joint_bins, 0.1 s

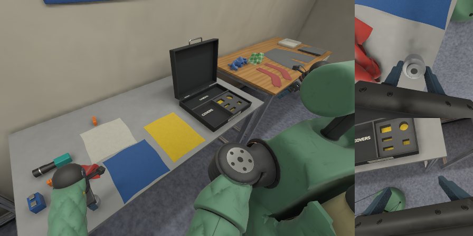R joints 111 88 -97 141 -88 76 -156, 520 -361 235, 36 21 -91, 50 -86 0, 110. L joints 98 141 -97 130 -96 92 -74, 163 743 73, 0 0 -100, -89 -45 0, 49. Torso joints 597. Base. Camera -131 481 772, 70 -18 -69, -22 -98 4

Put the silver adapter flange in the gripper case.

127 128 127 128 126 127 128 255 130 126 132 130 131 133 133 100 131 128 128 128
